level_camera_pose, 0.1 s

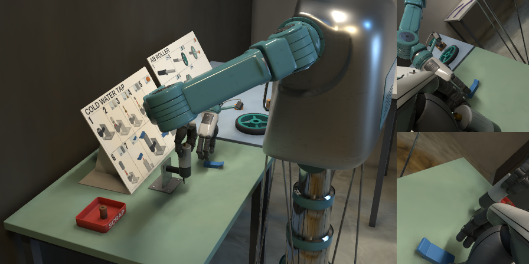R 27 836 1533, 0 100 0, -40 0 -91, 37, tips 15 21 125, 21 73 126, 4 72 125. L -46 747 1391, -1 100 0, -52 0 -86, 32, tips 15 -20 124, 21 -68 126, 4 -68 125. Base. Camera 886, 0 44 90, 100 1 0
R507709633500600500460500409037t500500500i500500500m500500500 L489687598499600500448500414032t500500500i500500500m500500500 B500500500

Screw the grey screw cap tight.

Rt499500500 L488687598499600500416500446017t500490498i499509498m500504498
